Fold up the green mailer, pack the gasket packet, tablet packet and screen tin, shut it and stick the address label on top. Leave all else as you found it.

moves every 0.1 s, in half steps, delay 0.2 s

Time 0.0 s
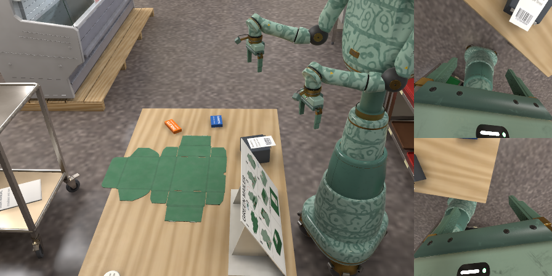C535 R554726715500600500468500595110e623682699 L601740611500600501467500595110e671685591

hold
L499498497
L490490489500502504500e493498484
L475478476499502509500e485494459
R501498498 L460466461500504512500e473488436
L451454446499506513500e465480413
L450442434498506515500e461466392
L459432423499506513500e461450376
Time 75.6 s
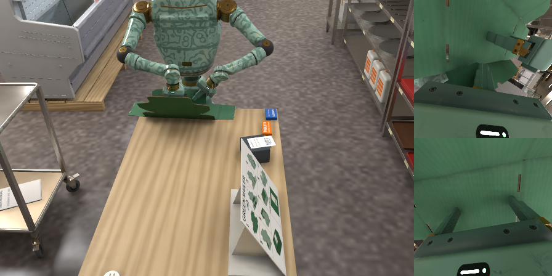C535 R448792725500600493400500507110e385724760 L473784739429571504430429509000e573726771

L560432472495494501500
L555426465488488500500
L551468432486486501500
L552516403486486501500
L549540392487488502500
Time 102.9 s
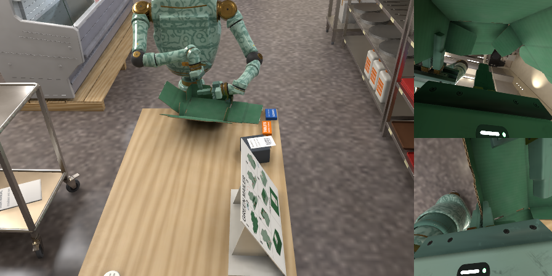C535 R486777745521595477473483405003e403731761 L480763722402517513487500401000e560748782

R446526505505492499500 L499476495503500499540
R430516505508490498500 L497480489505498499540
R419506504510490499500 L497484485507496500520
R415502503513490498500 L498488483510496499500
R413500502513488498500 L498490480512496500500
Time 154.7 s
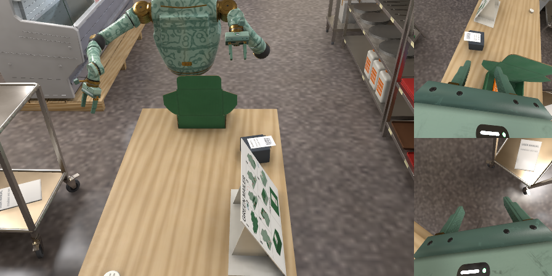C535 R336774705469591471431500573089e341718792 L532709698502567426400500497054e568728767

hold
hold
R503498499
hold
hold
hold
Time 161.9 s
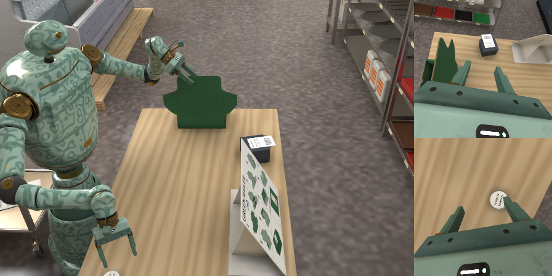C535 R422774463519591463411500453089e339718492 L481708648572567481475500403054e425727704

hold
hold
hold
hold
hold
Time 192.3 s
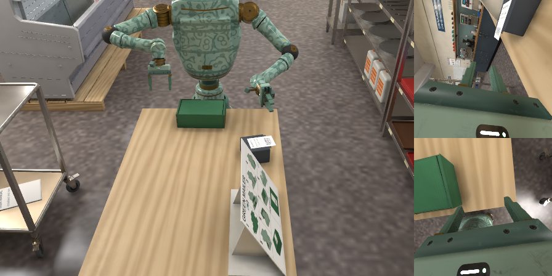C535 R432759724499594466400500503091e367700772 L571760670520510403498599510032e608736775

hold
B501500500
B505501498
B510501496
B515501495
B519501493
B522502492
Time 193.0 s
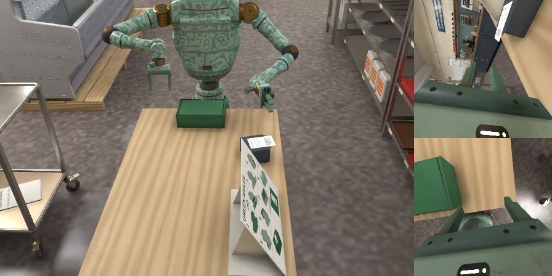C535 R431759722498594466400500504091e367700771 L570760668520510402498600510032e608736772

B524502491
B526502490
B526502490
B525502491
B523501492
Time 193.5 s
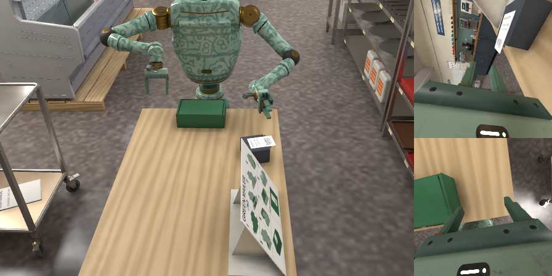C535 R429759712497594466400500507091e365700763 L566760653517510402498599510032e606736757

B519501493
B515501495
B511501496
hold
hold
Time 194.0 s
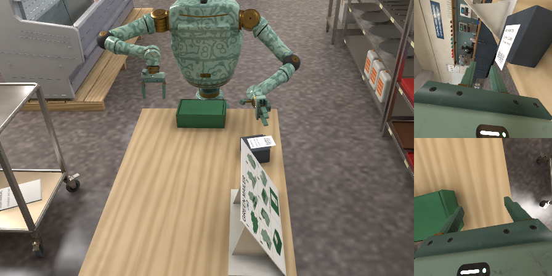C535 R425760702496594466400500510091e364700755 L561760640514510401498599510032e605736742

hold
hold
hold
L508530498500496500500
L518558497500492500500
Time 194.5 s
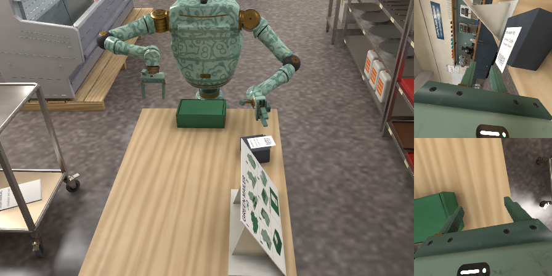C535 R425759701496594466401500510091e364700754 L560760638513510401498599510032e605736740

L521566487500492500500
L521558475500494500500
L518540457501496498500
L514520444
L509506461502500501500
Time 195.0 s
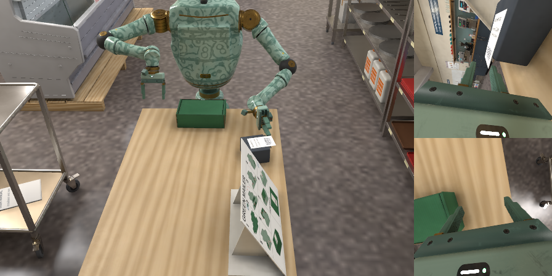C535 R425759701496594466401500510091e364700754 L565773635519510402498600510032e599741740

L503500488
hold
hold
hold
hold
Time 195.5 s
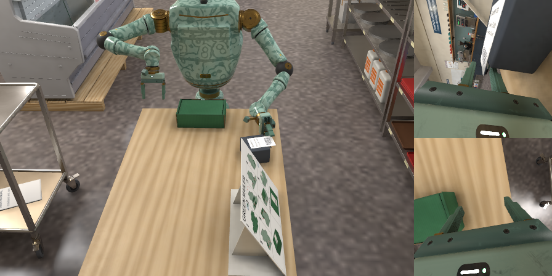C535 R425759701496594466401500510091e364700754 L566775627519511402498599510032e595742736

hold
L501500498
L501500498
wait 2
R544486468505502491460 L502498501500500500468
R590474432509504484460
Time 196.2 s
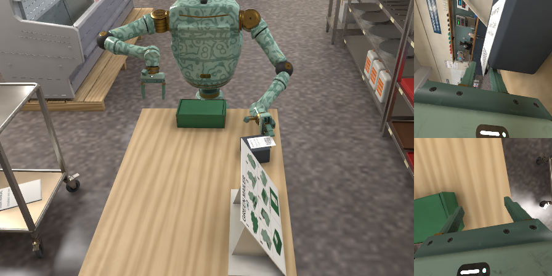C535 R425759701496594466401500510091e364700754 L567776627519511402498599510032e595742735

R610468418511504481460 L507496500
R609468420511504481460 L514486504
R607466424511504481460 L521466503e527478502
R602466428508504482470 L520448505e534470501
R564480454505502487500 L519420504e539464504
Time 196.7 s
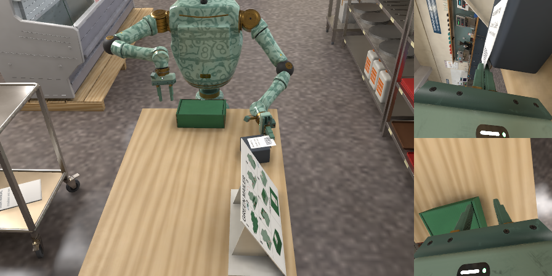C535 R446754685508596474402511514031e378699734 L568774627519511403498599510000e596741736

R521492484 L514404504e539460504
L505430503e525472501
L501474503
hold
R503500499
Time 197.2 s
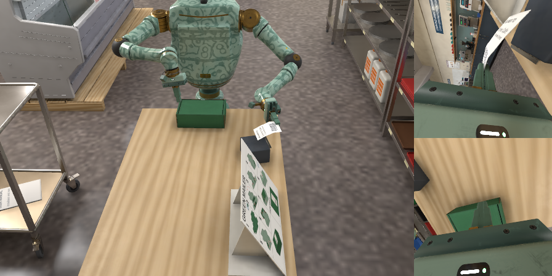C535 R460749675516596478403520516000e390698725 L572756628519511402498599511000e605732737

B499500500
B491499503
R499498502 L499498502 B476498509
B461498515
B453497518
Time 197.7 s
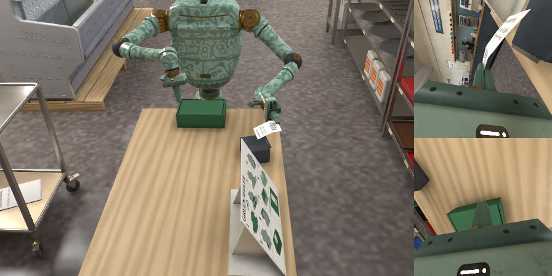C535 R461750676516596478403520516000e390699726 L573756629520511403498599511000e606732739

B453497518
B461497515
B475498510
hold
hold
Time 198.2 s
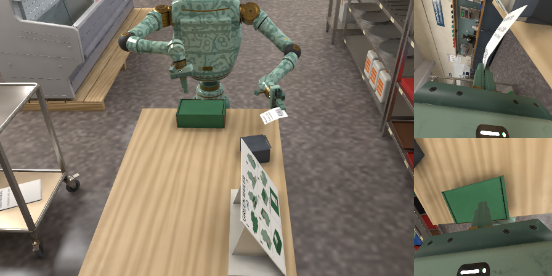C535 R469749698517596479402520510000e395699742 L583755658525510404497599510000e610732768

hold
hold
hold
hold
hold
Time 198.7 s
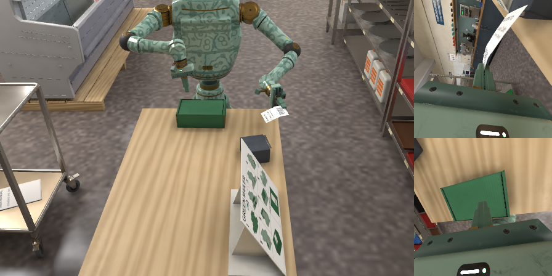C535 R469749699517596479402520509000e395699744 L584755660526511404497599510000e610732771

L452496523500506500500
L405492549500510500500
L385492558500512500500
L386492556498514499500e476528502
L386494556498514499500e471528497
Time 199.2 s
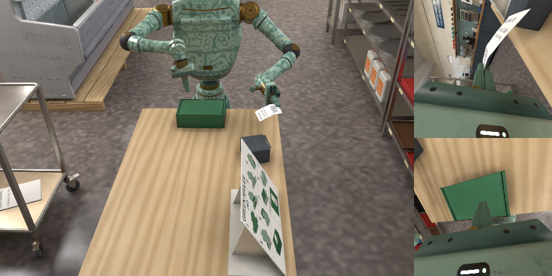C535 R470749699517596479402520509000e395699744 L574755665522511403497599511000e609734772

L386492556500512500500
L386492556500512500500
L386492556500514500500
L386494556500514500500e446536494
L388492557497512501500e440534493
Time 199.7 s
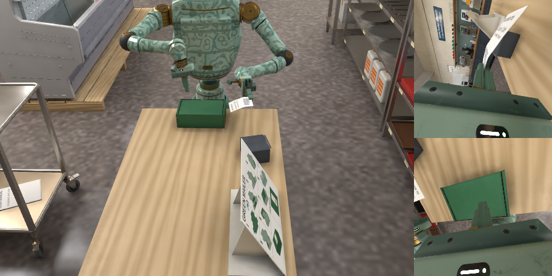C535 R469749699517596479402520509000e395699744 L543753680511511401499599511000e600744772

L386492556497512501500
L386492556500514500500
L389494556500514500500
L396494551500512500500e429524498
L435496532500508500500
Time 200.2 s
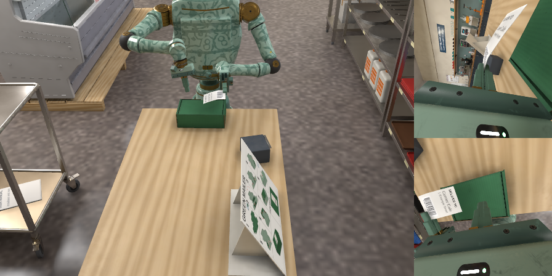C535 R469749699517596479402520509000e396699744 L512751696498511401500599511000e582754772

L479496513
L499500502
hold
L500504500
L500526500
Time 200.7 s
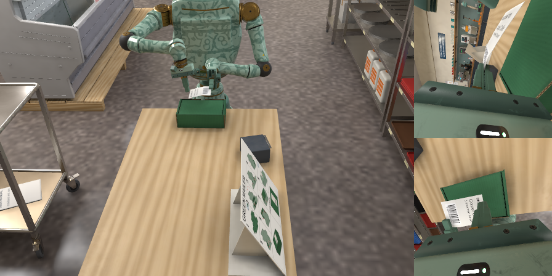C535 R469749699517596479402520509000e395699744 L498750703493510401501599510000e572757772

R502504501 L500552500
R517526498 L502564501
R532550498500498500500 L500562500
R539560497 L501554498e501502503
R536560498500498500500 L500542500
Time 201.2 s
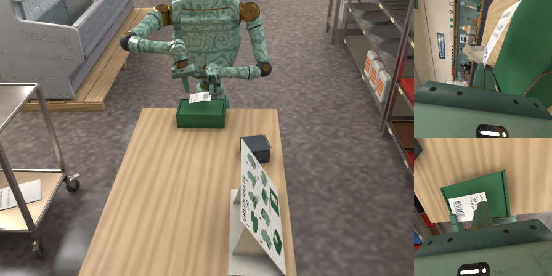C535 R471752699518596479402520509000e397700744 L498760703493510401501599510000e573758774

R522560499 L501522503
R509558501
R501548503
R499534502 L500500500
R500516500498500499500
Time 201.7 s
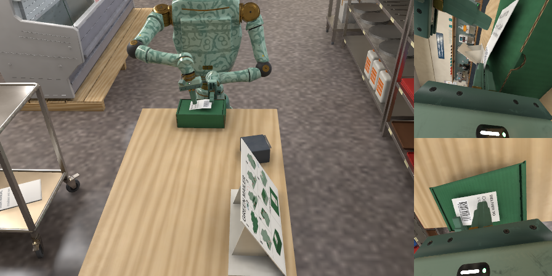C535 R478768698517596480402519508000e404710742 L498769703492510401501599510000e572759775

hold
hold
hold
hold
L501498498500500500514
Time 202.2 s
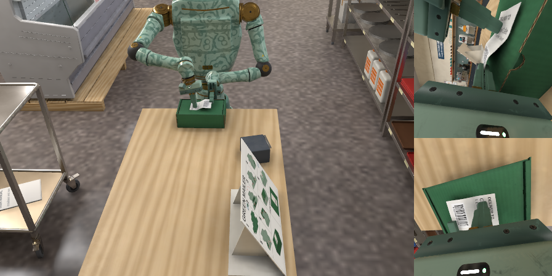C535 R478772699518596479402520508000e404712743 L498769703492510401501599510000e572759775

hold
hold
hold
L512498500
L533496499
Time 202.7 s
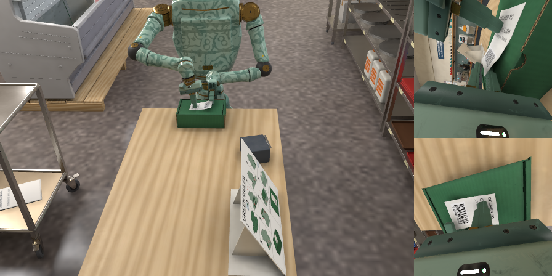C535 R478772699518596479402520508000e404712743 L498769703492510401501599510014e573758774

R499500502 L550484497500500500516
R499492502 L559462495
R519486499 L546458497
R551482495 L522476499
R556494496
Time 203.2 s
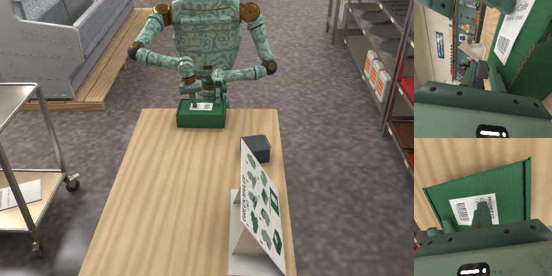C535 R478772699518596479402520508000e404712743 L508765702492511401501599511030e582756775

R531516499
R506524501
hold
R499502502
R499492502
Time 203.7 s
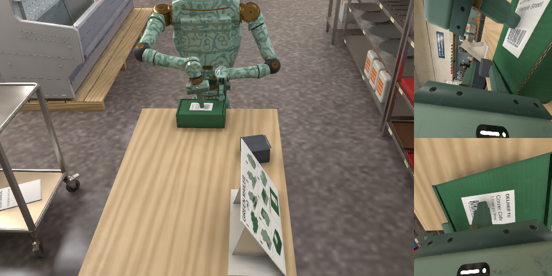C535 R487772698518596479402520508000e412713740 L510762702492510401501599510030e585755775

R519486499
R550482497
R558494497
R532516498 L502500501
R506524501
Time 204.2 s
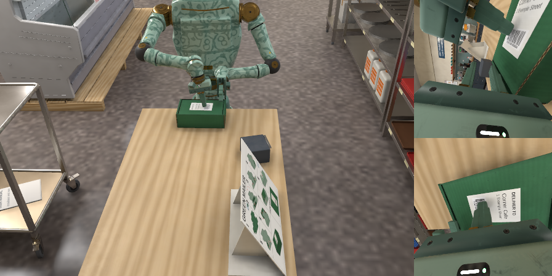C535 R492770697518596480402520508000e416712739 L510762702492510401501599510030e585755775

hold
hold
hold
hold
R497492501 L526456499500500500520e528482491
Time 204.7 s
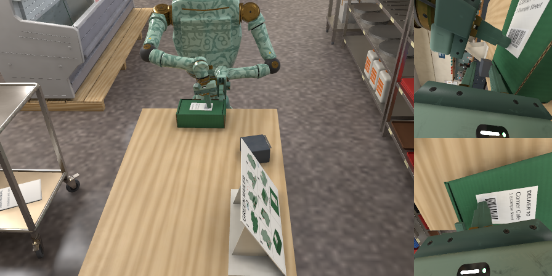C535 R496772697518596479402520508000e420713738 L510762702492510401501599510030e585755776

R491474504500500500540 L553414496e554466487
R464444514500500500540 L573404494e570454495
R428426528500500500540 L578416497e573450501
R397436542500500500516 L549448499
R380458551
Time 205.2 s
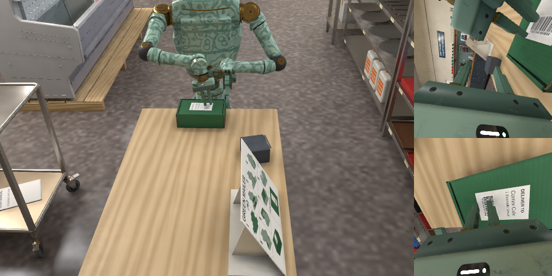C535 R493767698518596479402520508034e416710738 L520748701492511401501599511050e594749774

R373468555 L501498498
R375468559
R376466557
R385468554
R429482535
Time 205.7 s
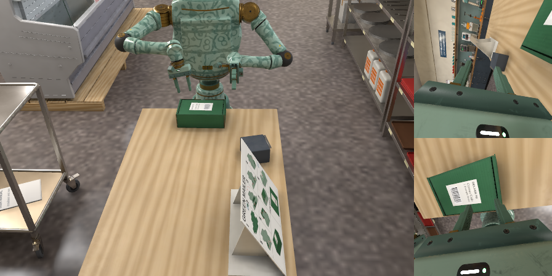C535 R462754711518596478402520508050e385701752 L527742700492511401501599511050e601744774

R474494513
hold
hold
L499498502
hold
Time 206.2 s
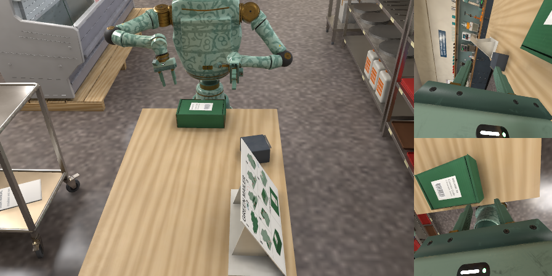C535 R446750718518596479402520508050e372698764 L527742700492511401501599511050e601744774

L501498503
R499500502
hold
L499500502
L499500502
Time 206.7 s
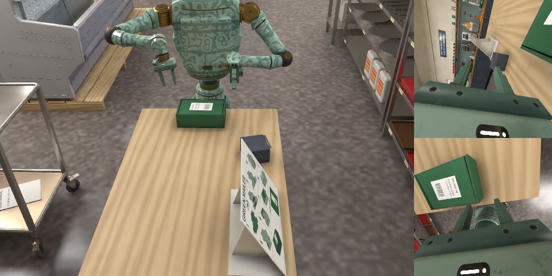C535 R446750719518596479402520508050e372698764 L527742701492511401501599511050e601744775

hold
hold
hold
hold
hold
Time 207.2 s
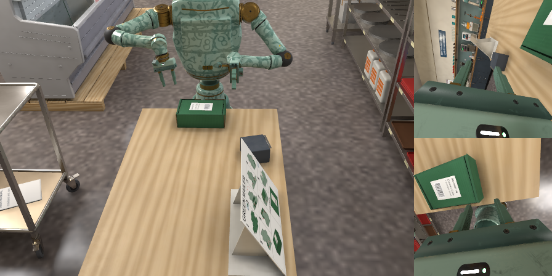C535 R446750719518596479402520508050e372698765 L527742701492511401501599510050e600744775

hold
hold
hold
hold
hold
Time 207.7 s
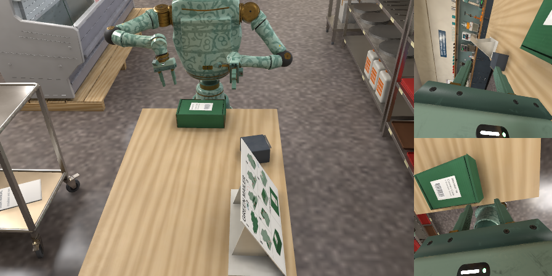C535 R446750719518596479402520508050e372698765 L527742701492511401501599510050e600744775

done
